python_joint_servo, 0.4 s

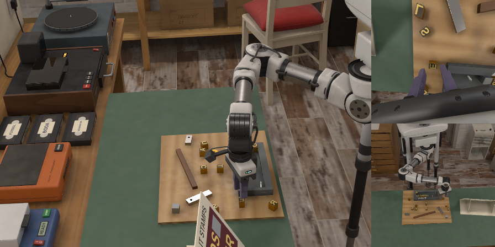R joints 55 97 -88 122 -83 88 64, 646 46 69, -1 -1 -100, 6 -100 1, 32. Torso joints 625. Base. Camera 1080 1266 1150, -19 -81 -55, -96 26 -5
arm.servo_j([0.952, 1.697, -1.537, 2.125, -1.441, 1.542, 1.109])
arm.gripper.move(0.032)
torso.move(0.625)
base.move(0.000, 0.000, 0.000)

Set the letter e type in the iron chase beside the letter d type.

arm.servo_j([0.954, 1.688, -1.558, 2.131, -1.464, 1.525, 1.415])
